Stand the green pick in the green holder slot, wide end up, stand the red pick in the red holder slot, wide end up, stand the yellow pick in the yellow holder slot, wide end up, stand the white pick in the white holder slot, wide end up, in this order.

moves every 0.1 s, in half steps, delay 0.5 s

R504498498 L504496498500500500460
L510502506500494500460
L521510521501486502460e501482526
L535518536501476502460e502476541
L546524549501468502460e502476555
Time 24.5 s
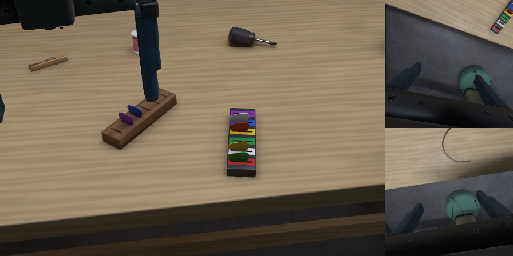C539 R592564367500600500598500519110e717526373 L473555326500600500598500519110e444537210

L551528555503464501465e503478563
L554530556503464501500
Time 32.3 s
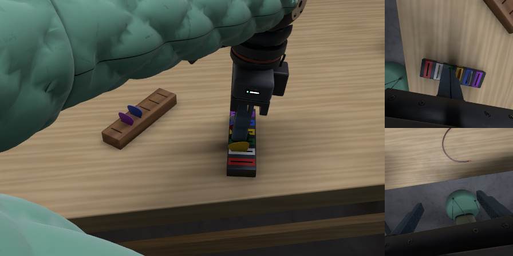C539 R592564367500600500598500519110e717526373 L512610381488599502510500600000e457524273

L502464499
L503464505500500496500
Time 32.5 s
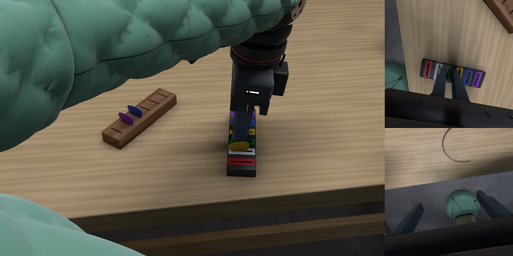C539 R592564367500600500598500519110e717526373 L512610381488599502510500600013e458524273

L504476513498500492500
L503492521497500490500
L505502524498500487500
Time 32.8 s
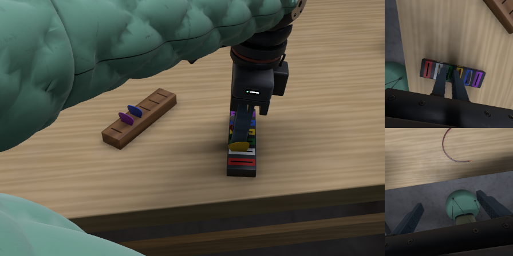C539 R592564367500600500598500519110e717526373 L512609381488599501510500600013e457524273

L503508516500500491500
L503512505500500496500
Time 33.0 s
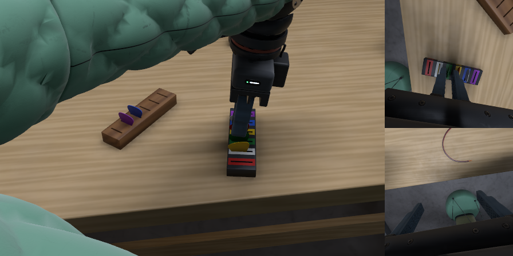C539 R592564367500600500598500519110e717526373 L512605381488599502510500599013e457524272

L503506501
hold
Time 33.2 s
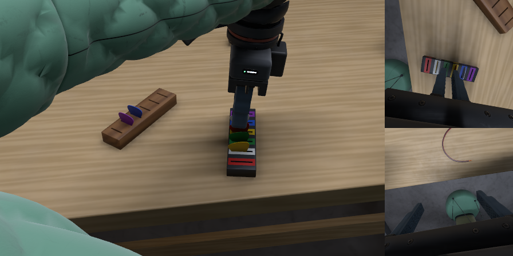C539 R592564367500600500598500519110e717526373 L512604383492600501510500599013e458524272

hold
L503498496
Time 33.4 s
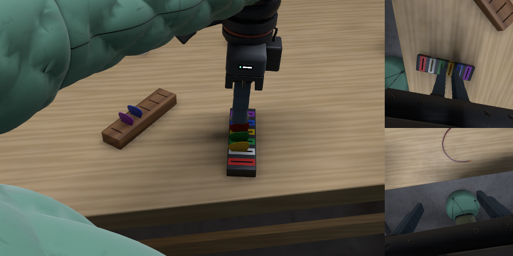C539 R592564367500600500598500519110e717526373 L512605386497600500510500599013e458525274

L501500497
L501508497e508500516
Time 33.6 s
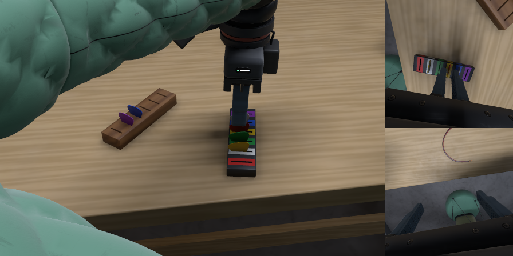C539 R592564367500600500598500519110e717526373 L512606386497600500510500600013e458526275

L501514497e505506515
L504512498e506508517
L502506499
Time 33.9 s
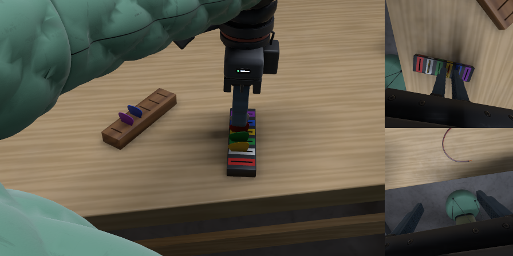C539 R592564367500600500598500519110e717526373 L512606386497600500510500600013e458526275

L502500499
hold
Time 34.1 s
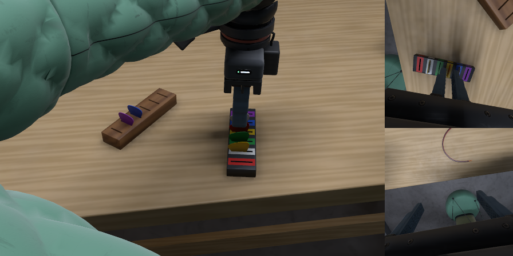C539 R592564367500600500598500519110e717526373 L512607386497600500510500600013e458526275

L502496499500500500487
hold
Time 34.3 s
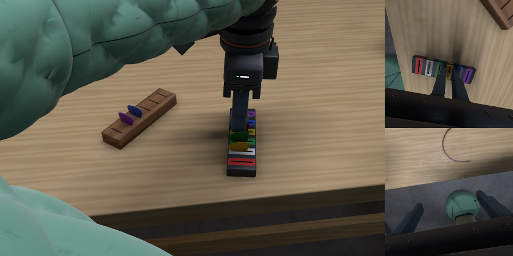C539 R592564367500600500598500519110e717526373 L512609386497600500510500600013e458526275

hold
hold
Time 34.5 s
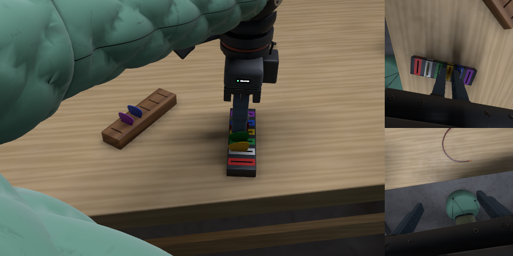C539 R592564367500600500598500519110e717526373 L512610386497600500510500600013e458526275

hold
hold
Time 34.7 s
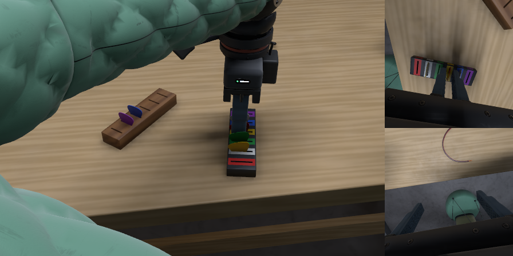C539 R592564367500600500598500519110e717526373 L512610386498600500510500600013e458526275

L503484496
L503468496
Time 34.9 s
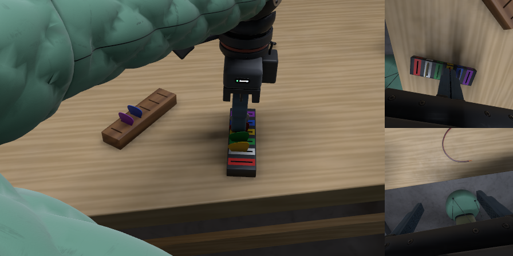C539 R592564367500600500598500519110e717526373 L512610386498600500510500600000e458526275

L502458495
L501456488501500502500
L500466467501500506500
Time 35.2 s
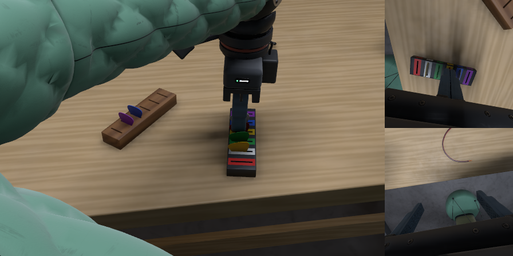C539 R592564367500600500598500519110e717526373 L512610386498600500510500600000e458526275

L498480441501500511500e488494470
L497492428502500513500e484498463
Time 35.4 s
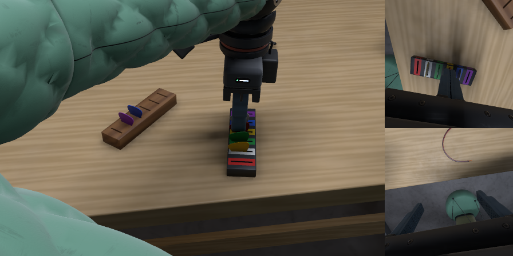C539 R592564367500600500598500519110e717526373 L512608386498600500510500600000e458526275

L497502433501500511500e487504468
L499516456499500507500
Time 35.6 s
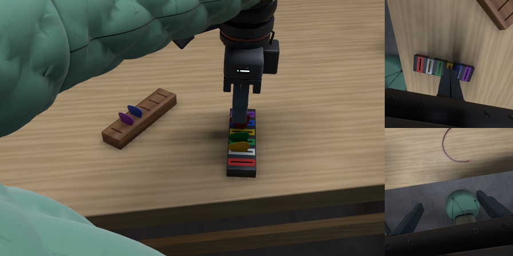C539 R592564367500600500598500519110e717526373 L512605386498600500510500600000e458525274

L499524480
L503520496
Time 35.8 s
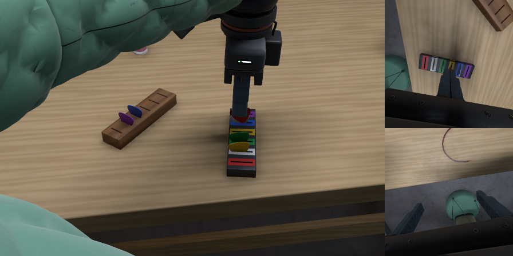C539 R592564367500600500598500519110e717526373 L512601381495600501510500600000e456524269

L502514499
L501506497
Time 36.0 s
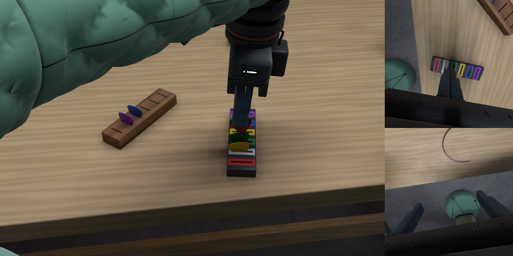C539 R592564367500600500598500519110e717526373 L511601374490599502510499599000e454524264

L501502497
hold
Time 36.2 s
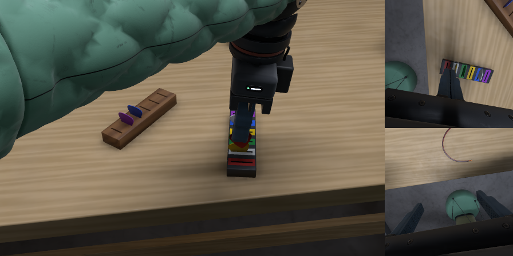C539 R592564367500600500598500519110e717526373 L511603370488599502510500599000e453525263

hold
hold
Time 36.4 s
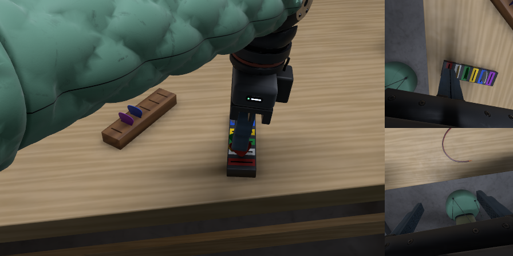C539 R592564367500600500598500519110e717526373 L511605370488599501510500600000e453525263

hold
L504496498501500502500
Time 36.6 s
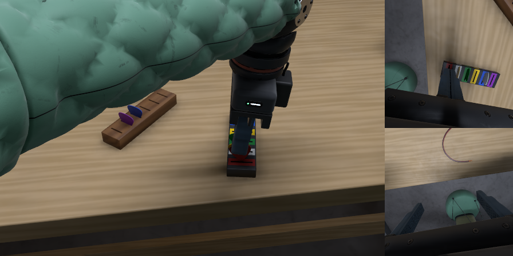C539 R592564367500600500598500519110e717526373 L511607370488599501510500600000e453526263

hold
L504496498
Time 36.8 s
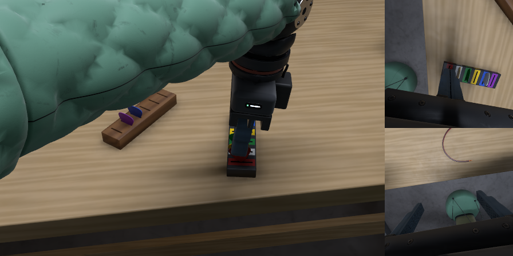C539 R592564367500600500598500519110e717526373 L511607370488599501510500600000e453526263

hold
hold
L502498499
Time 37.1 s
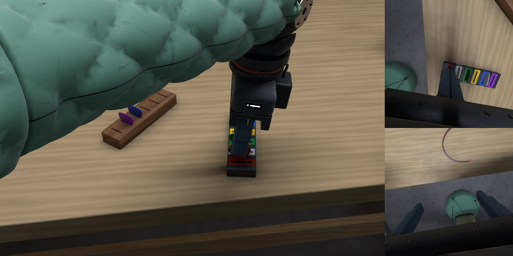C539 R592564367500600500598500519110e717526373 L511607370488599501510500600000e453526263

hold
L502500499
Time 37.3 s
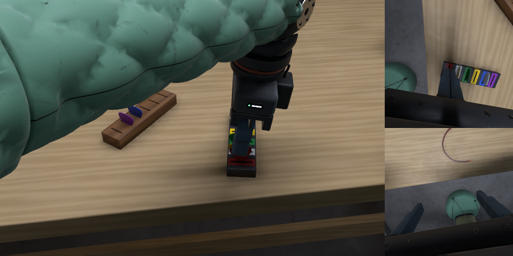C539 R592564367500600500598500519110e717526373 L511607370487599501510500600000e453526263

L502504499
L502508499
L502508499
L501506497
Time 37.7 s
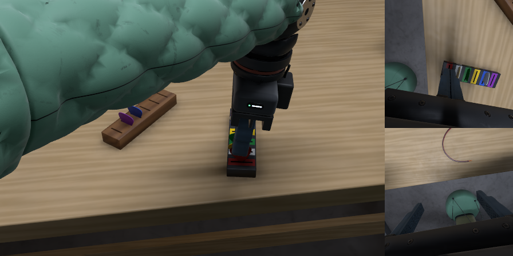C539 R592564367500600500598500519110e717526373 L511607370487599501510500600000e453526263

hold
hold
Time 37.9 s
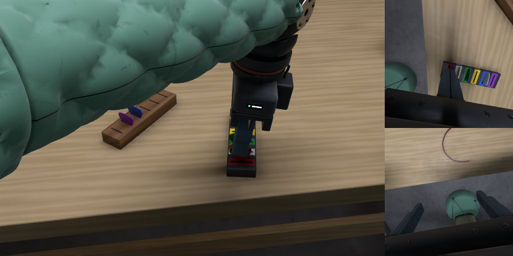C539 R592564367500600500598500519110e717526373 L511607370487599501510500600000e453526263

L504498498
hold
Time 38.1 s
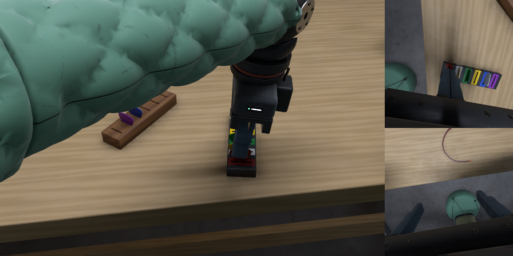C539 R592564367500600500598500519110e717526373 L511608370487599501510500600000e453526264

hold
hold
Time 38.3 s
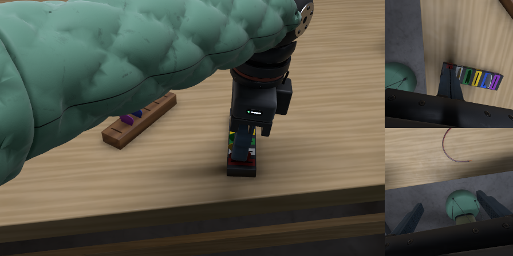C539 R592564367500600500598500519110e717526373 L511609370487599501510500600000e453527264

hold
L502496499500500500513
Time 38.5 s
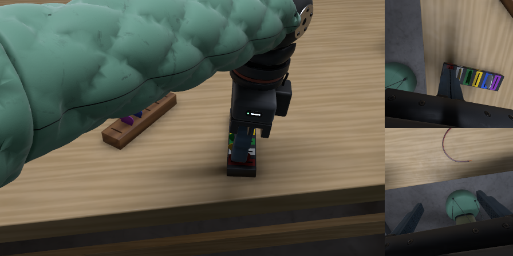C539 R592564367500600500598500519110e717526373 L511610370487599501510500600000e453527264

hold
hold
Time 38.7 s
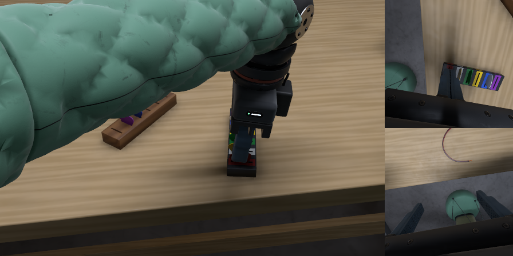C539 R592564367500600500598500519110e717526373 L511610370487599501510500600000e453527264

hold
hold
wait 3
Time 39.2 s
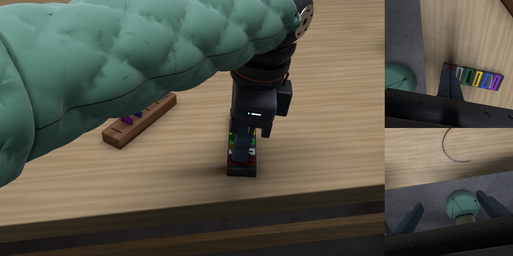C539 R592564367500600500598500519110e717526373 L511610370487599501510500600003e453527264

L501480497
L502464499e505488506
L503466505500500496500e507488510
L504476513498500492500
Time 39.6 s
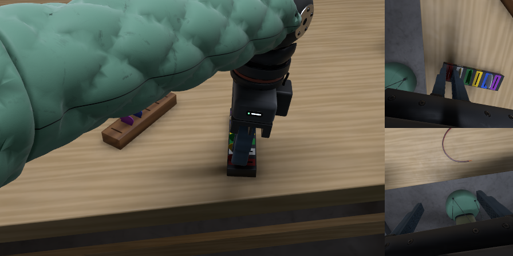C539 R592564367500600500598500519110e717526373 L511610370487599501510500600013e453527264

L503490521499500489500
L502502523499500489500
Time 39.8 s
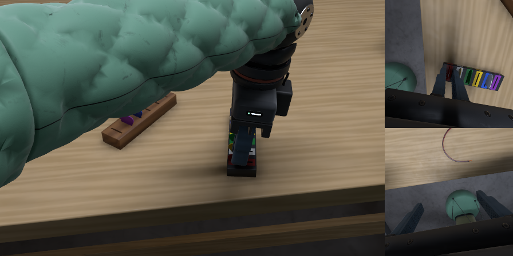C539 R592564367500600500598500519110e717526373 L511609370487599501510500600013e453527264

L502510517500500491500
L503512507500500496500
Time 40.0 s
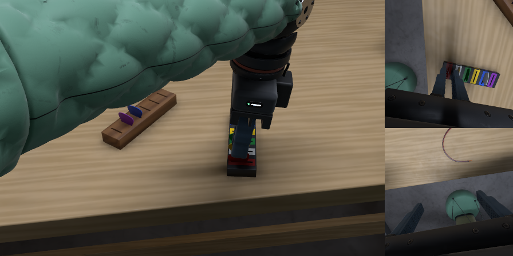C539 R592564367500600500598500519110e717526373 L511606370488599501510500599013e453526263

L503508501
hold
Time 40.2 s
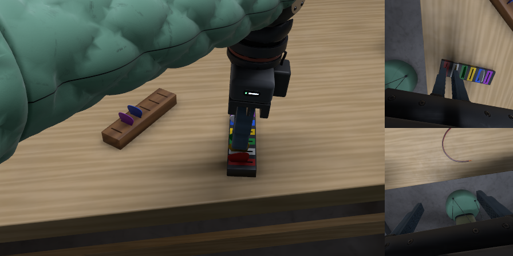C539 R592564367500600500598500519110e717526373 L511604373493600501510500599013e454525264

hold
hold
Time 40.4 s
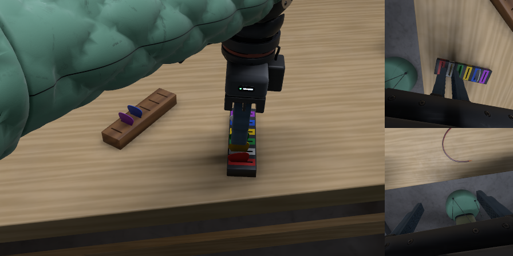C539 R592564367500600500598500519110e717526373 L511605375496600500510500600013e454526265

L501504497
L501512497
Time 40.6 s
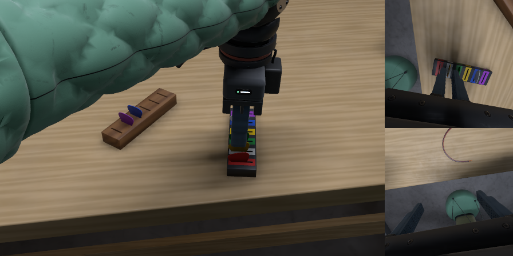C539 R592564367500600500598500519110e717526373 L511607375497600500510500600013e454527266

L502510499
L502506499
hold
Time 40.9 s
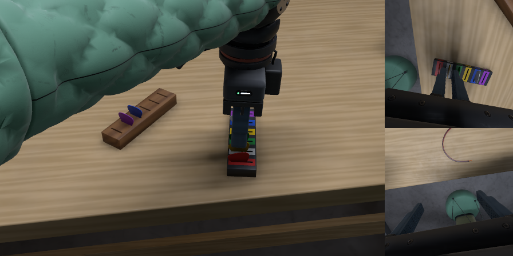C539 R592564367500600500598500519110e717526373 L511607375497600500510500600013e454527266

hold
L502496499500500500487
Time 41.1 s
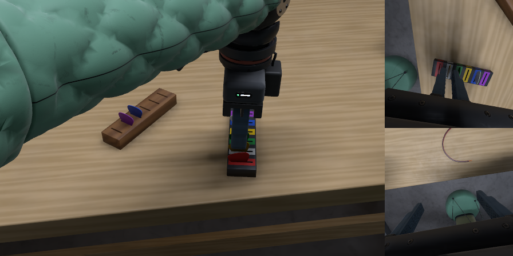C539 R592564367500600500598500519110e717526373 L511608375497600501510500600013e454527266

hold
hold
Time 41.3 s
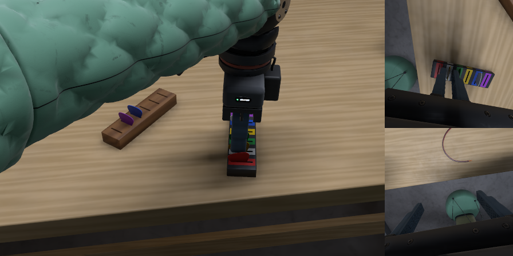C539 R592564367500600500598500519110e717526373 L511609375497600501510500600013e454528266

hold
hold
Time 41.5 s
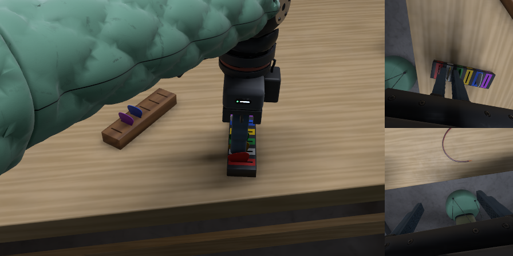C539 R592564367500600500598500519110e717526373 L511610375497600501510500600013e454528266

hold
hold
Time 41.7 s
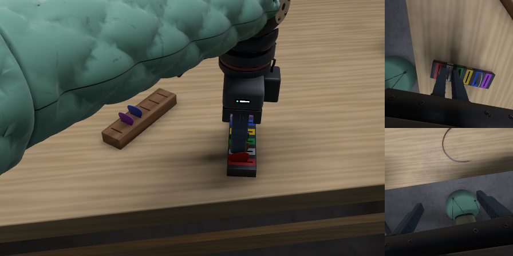C539 R592564367500600500598500519110e717526373 L511610376497600501510500600000e454528266

L501482497
L501468497
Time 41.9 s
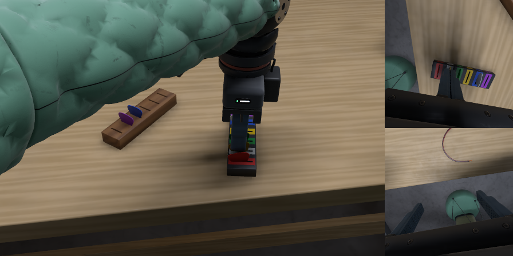C539 R592564367500600500598500519110e717526373 L511610376497600500510500600000e454528266

L503458501e507484510
L505456506501500502500
L508464521501500506500
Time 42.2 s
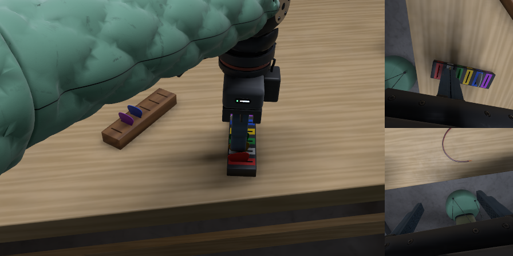C539 R592564367500600500598500519110e717526373 L511610376497600500510500600000e454528266

L507482534500498509500
L507494543501498511500
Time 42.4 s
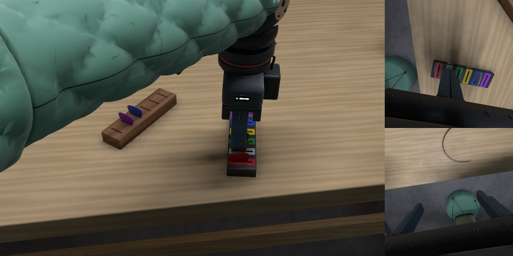C539 R592564367500600500598500519110e717526373 L511608375497600500510500600000e454528266

L506504541501500511500
L506514526502500508500e524494546
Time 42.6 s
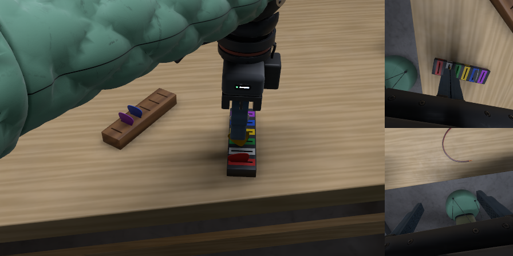C539 R592564367500600500598500519110e717526373 L511603376497600501510500600000e454526265

L503520512
L503518501
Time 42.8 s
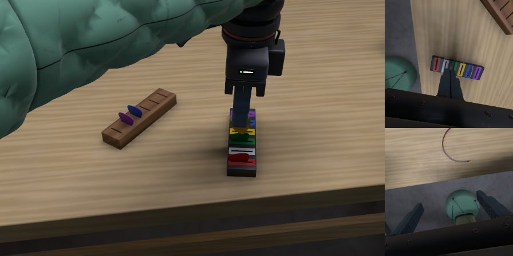C539 R592564367500600500598500519110e717526373 L512601379494600501510500600000e455524267

L501512497
L502506499
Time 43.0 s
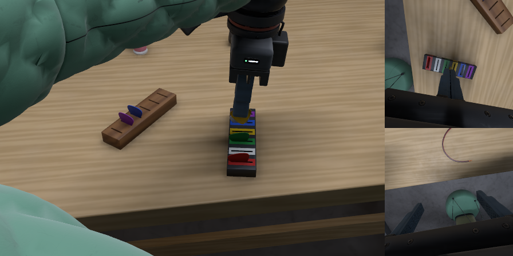C539 R592564367500600500598500519110e717526373 L512601384490600501509500600000e458522272

L502504499
hold
